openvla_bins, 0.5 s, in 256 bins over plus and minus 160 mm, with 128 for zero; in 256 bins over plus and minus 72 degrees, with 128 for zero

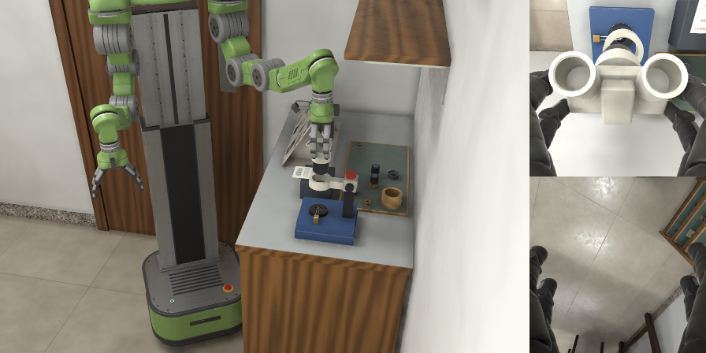R -483 38 1851, 1 84 54, 96 -17 24, 126, tips 18 -74 147, 18 74 147, -18 74 147, -18 -74 147. L 175 -94 1697, 6 85 53, 22 -53 82, 93, tips 19 54 147, 18 -55 147, -18 -55 147, -18 54 147. Base. Camera 1155, -1 -84 -54

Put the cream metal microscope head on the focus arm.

128 130 126 128 128 128 255 128 128 128 128 128 128 128 128 128 128 128 128 128 131 126 128 128 128 158 128 128 128 128 128 128 128 128 128 128 128 128 115 134 128
